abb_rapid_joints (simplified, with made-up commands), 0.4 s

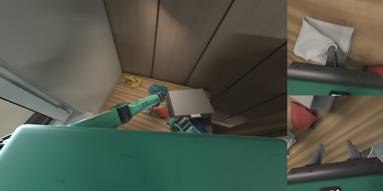R joints -15 32 -32 123 13 -85 84, 318 -205 941, 16 3 -99, -67 -73 -14, 59. L joints 38 -14 -67 35 14 -82 44, 551 -30 831, 8 39 -92, -17 -90 -40, 4. Torso joints 925. Base. Head 3 58. Camera 123 2 1702, 53 3 -85, 5 -100 0
T_ROB_R: MoveAbsJ [-14.5,31.8,-31.6,123.5,12.8,-84.6,84.4], v10, fine, tool0;
T_ROB_R: g_MoveTo 59.5;
T_ROB_L: MoveAbsJ [37.7,-13.6,-67.1,34.8,13.8,-82.2,44.4], v10, fine, tool0;
T_ROB_L: g_MoveTo 4.1;
Set_torso [925.4];
Set_base [0.0,0.0,0.0];
Set_head [3.0,57.9];

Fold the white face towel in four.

T_ROB_L: MoveAbsJ [37.7,-13.8,-67.1,34.5,13.8,-82.2,44.4], v10, fine, tool0;
T_ROB_L: g_MoveTo 12.1;
Set_head [3.1,57.9];
